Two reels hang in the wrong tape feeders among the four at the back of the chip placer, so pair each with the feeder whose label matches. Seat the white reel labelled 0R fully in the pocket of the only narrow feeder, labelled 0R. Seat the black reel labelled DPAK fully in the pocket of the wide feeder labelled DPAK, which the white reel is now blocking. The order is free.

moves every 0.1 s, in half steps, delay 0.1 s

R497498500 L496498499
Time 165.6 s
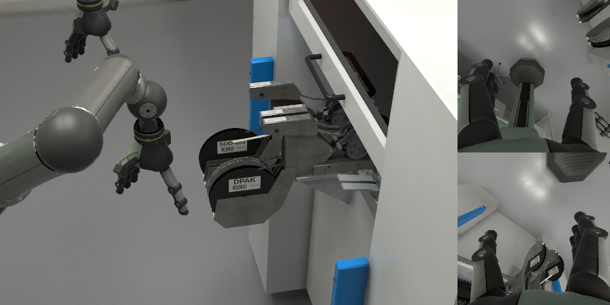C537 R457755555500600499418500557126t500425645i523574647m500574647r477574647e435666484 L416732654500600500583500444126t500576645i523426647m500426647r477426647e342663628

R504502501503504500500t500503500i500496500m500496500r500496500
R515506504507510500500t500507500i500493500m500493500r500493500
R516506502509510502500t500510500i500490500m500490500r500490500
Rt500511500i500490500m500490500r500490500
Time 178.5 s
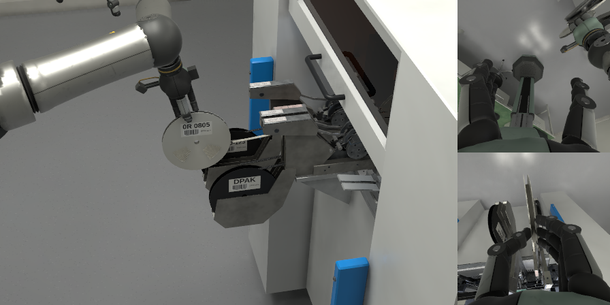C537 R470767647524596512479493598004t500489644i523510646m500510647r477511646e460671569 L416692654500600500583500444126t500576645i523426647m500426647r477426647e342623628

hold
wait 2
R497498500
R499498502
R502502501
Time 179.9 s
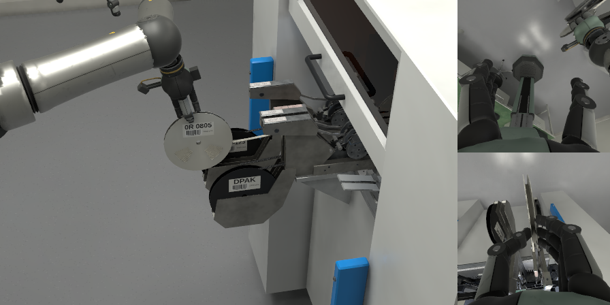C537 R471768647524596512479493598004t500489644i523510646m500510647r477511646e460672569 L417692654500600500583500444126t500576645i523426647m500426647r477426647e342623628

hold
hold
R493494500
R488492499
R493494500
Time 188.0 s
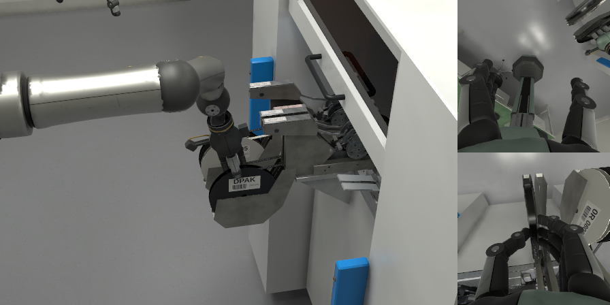C537 R499789619523596512479493598008t500487644i523513646m500513646r477513646e469681546 L417692654500600500583500444126t500576645i523426647m500426647r477426647e342623628

R466450495
R446442492
R430440490
R421440485
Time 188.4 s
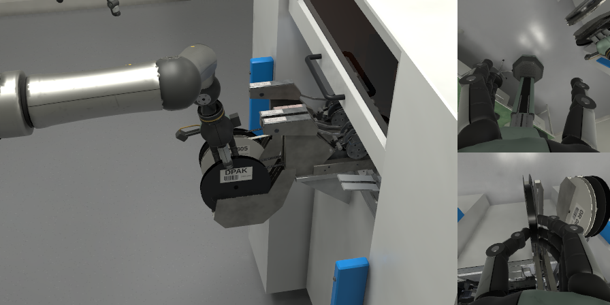C537 R491779618524596512479493598008t500487644i523513646m500513646r477513646e470676541 L417692654500600500583500444126t500576645i523426647m500426647r477426647e342623628

R418438486e499470492
R426444489e497472500
R438454493e496476505
R454468505499502502500
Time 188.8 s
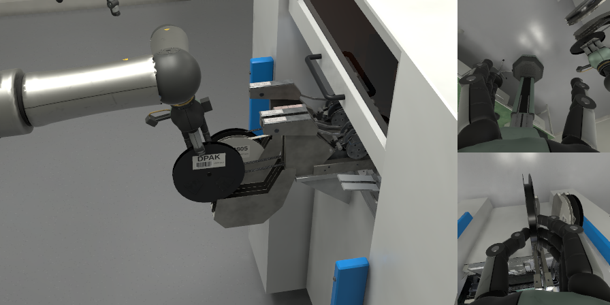C537 R475767615524596513479492598008t500487644i523513646m500513646r477513646e470670538 L416692654500600500583500444126t500576645i523426647m500426647r477426647e342623628

R469480524
R486494535
R505506534
R515512524
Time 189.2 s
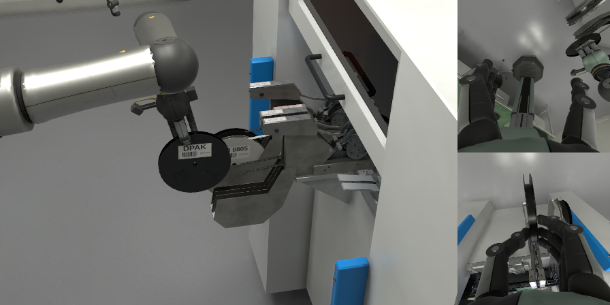C537 R470764620524596512480493598008t500487644i523513646m500513646r477513646e469669545 L416692654500600500583500444126t500576645i523426647m500426647r477426647e342623628

R519514512
R516508502
R506500499
hold
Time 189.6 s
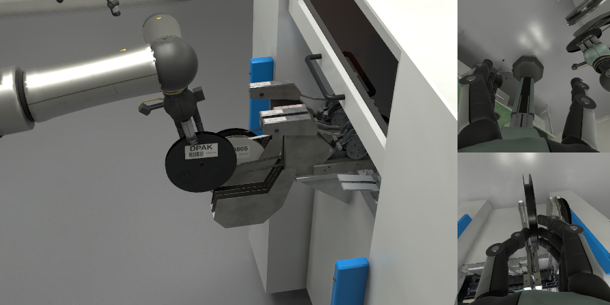C537 R475767623523597512480493598008t500487644i523513646m500513646r477513646e469670546 L417692654500600500583500444126t500576645i523426647m500426647r477426647e342623628

hold
hold
hold
hold
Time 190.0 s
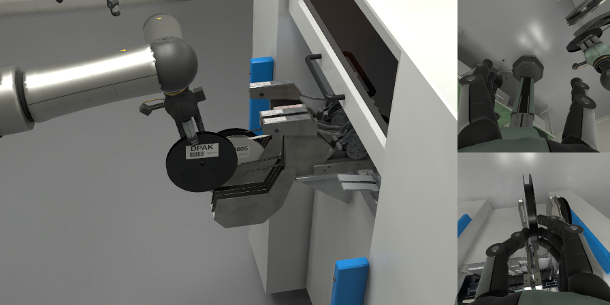C537 R474767623523597512480493598008t500487644i523513646m500513646r477513646e469670546 L416692654500600500583500444126t500576645i523426647m500426647r477426647e342623628

R498498499
R498498499
R501500498
R503502500
R506504499
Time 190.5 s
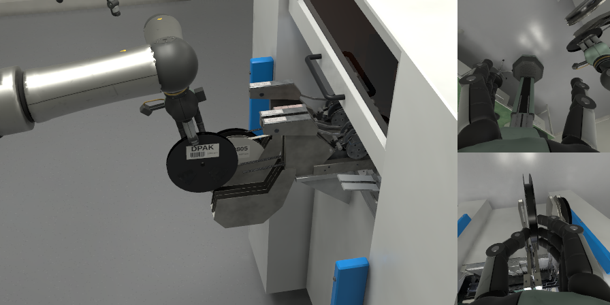C537 R475767623523597512480493598008t500487644i523513646m500513646r477513646e469671546 L416692654500600500583500444126t500576645i523426647m500426647r477426647e342623628

R506504499
R506502499
R506502502
R504502501
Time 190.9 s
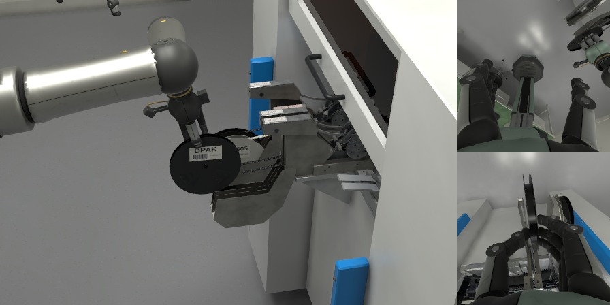C537 R477769623523597512480493598008t500487644i523513646m500513646r477513646e469672547 L417692654500600500583500444126t500576645i523426647m500426647r477426647e342623628

hold
hold
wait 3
R497494500
hold
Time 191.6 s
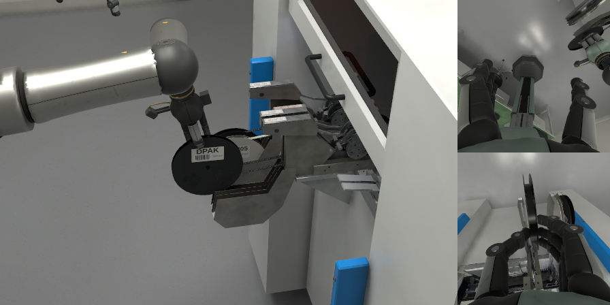C537 R478769623523597512480493598008t500487644i523513646m500513646r477513646e469672547 L416692654500600500583500444126t500576645i523426647m500426647r477426647e342623628

hold
R496496499
hold
R498498499
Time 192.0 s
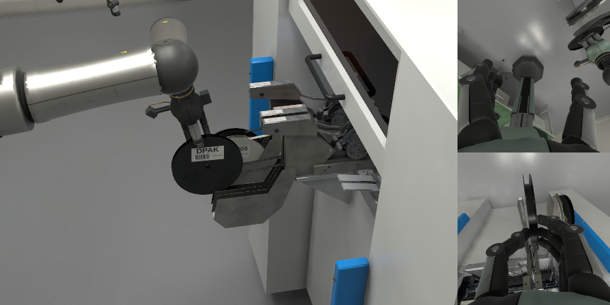C537 R478769623523597512480493598008t500487644i523513646m500513646r477513646e469672547 L417692654500600500583500444126t500576645i523426647m500426647r477426647e342623628

R506504499
R516512502
R529520505
R539528505
